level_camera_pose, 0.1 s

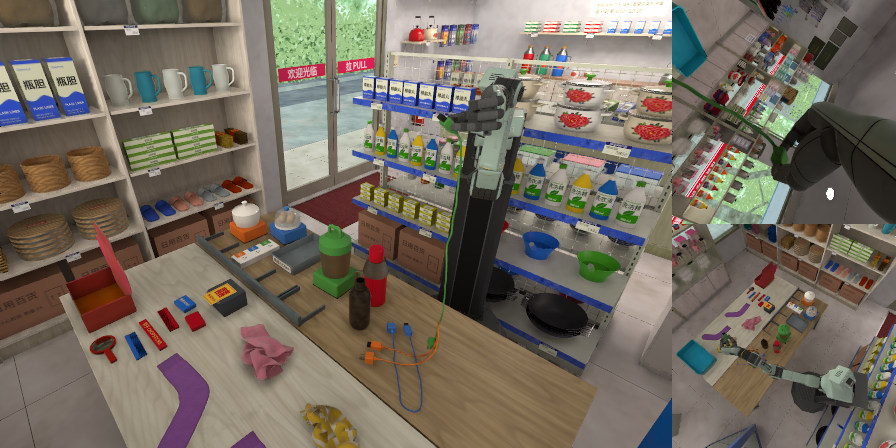R 266 218 843, -96 11 -26, 26 -5 -97, 10, tips 19 36 148, 21 76 150, 8 54 76, -14 52 68. Base. Camera 1043, -1 49 87, 100 1 0
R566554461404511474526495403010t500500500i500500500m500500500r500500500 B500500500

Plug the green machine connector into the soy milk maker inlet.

R565554458404510473526496404000t502525492i503477492
